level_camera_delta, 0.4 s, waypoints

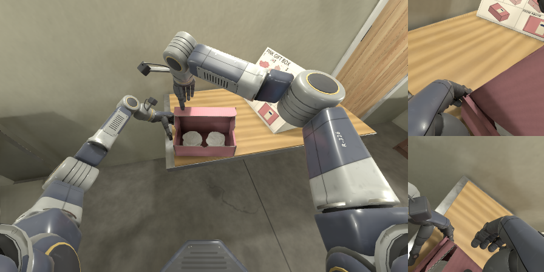R -83 362 478, 2 100 -10, -15 10 98, 38, tips 16 27 123, 21 77 125, 4 84 125, -12 87 122, -27 88 109. L -129 539 502, 55 75 -38, -39 -17 -90, 96, tips 15 12 123, 21 -106 124, 4 -106 125, -13 -107 122, -28 -104 102. Base. Head 0 49. Camera 1365, 0 75 66, 100 0 0

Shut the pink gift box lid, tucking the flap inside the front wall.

R501542458500499500526t499473500i500507501m500501501r500499500l500499500 L500500501500500500500t500500500i500500500m500500500r500500500l500501500 B500500500 E503500
